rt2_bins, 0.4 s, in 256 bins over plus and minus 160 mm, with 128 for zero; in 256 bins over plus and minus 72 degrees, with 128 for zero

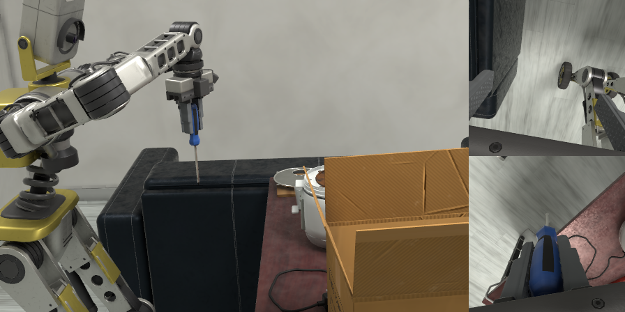R 408 -80 372, 0 0 -100, 48 88 0, 24. L 287 390 242, 0 0 -100, 0 -100 0, 110. Base. Camera 749 -1534 817, -16 93 -33, 99 15 -7

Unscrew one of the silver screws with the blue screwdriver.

0 128 128 128 128 128 128 255 127 129 128 128 128 128 0 211 130 135
